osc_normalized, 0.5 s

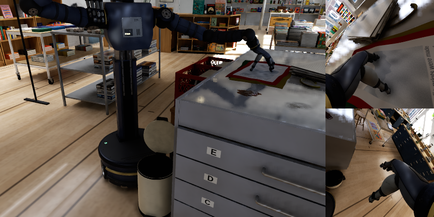R 360 -230 1221, 0 0 -100, 100 0 0, 96, tips 15 -12 123, 21 106 124, 4 106 125, -13 107 122, -28 104 102. L 526 672 935, 0 0 -100, -46 -89 0, 96, tips 15 12 123, 21 -106 124, 4 -106 125, -13 -107 122, -28 -104 102. Camera 1581 -427 1310, -83 36 -42, 39 92 1

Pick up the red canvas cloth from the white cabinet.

[0.000, 0.000, 0.000, 0.000, 0.000, 0.000, -1.00, 0.000, 0.000, 0.000, 0.000, 0.000, 0.000, 0.000, 0.000, 0.000, 0.000, 0.000, 0.000, 0.000, 0.000, 0.000, 0.003, 0.002, 0.011, 0.006, -0.006, 0.002, -1.00, 0.000, 0.000, 0.000, 0.000, 0.000, 0.000, 0.000, 0.000, 0.000, 0.000, 0.000, 0.000, 0.000, 0.000, 0.000]
